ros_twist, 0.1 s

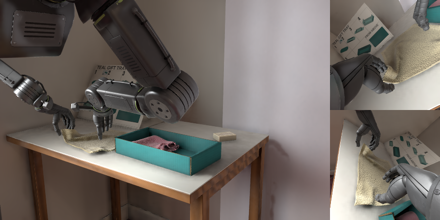R 369 61 804, 12 12 -99, 71 69 17, 44, tips 12 11 105, 17 67 106, 4 67 106, -11 68 103, -23 70 92. L 364 237 790, 14 -1 -99, -99 3 -14, 42, tips 12 -12 104, 17 -66 105, 3 -67 106, -11 -67 102, -23 -69 92. Base. Camera -332 -656 1082, 82 53 -20, 54 -84 -1

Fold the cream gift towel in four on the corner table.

right_twist: {linear: {x: 0.044, y: -0.002, z: 0.005}, angular: {x: -0.02, y: 0.18, z: -0.65}}
right_gripper: {position: 0.046}
right_thumb: {thumb_x: 0.000, thumb_y: 0.000, thumb_z: 0.000}
right_index: {index_x: 0.000, index_y: 0.000, index_z: 0.000}
right_middle: {middle_x: 0.000, middle_y: 0.000, middle_z: 0.000}
right_ring: {ring_x: 0.000, ring_y: 0.000, ring_z: 0.000}
right_little: {little_x: 0.000, little_y: 0.000, little_z: 0.000}
left_twist: {linear: {x: 0.028, y: 0.001, z: 0.056}, angular: {x: 0.00, y: 0.00, z: 0.00}}
left_gripper: {position: 0.046}
left_thumb: {thumb_x: 0.000, thumb_y: 0.000, thumb_z: 0.000}
left_index: {index_x: 0.000, index_y: 0.000, index_z: 0.000}
left_middle: {middle_x: 0.000, middle_y: -0.012, middle_z: 0.000}
left_ring: {ring_x: 0.000, ring_y: 0.000, ring_z: 0.000}
left_little: {little_x: 0.000, little_y: 0.000, little_z: 0.000}
cmd_vel: {linear: {x: 0.000, y: 0.000}, angular: {z: 0.00}}
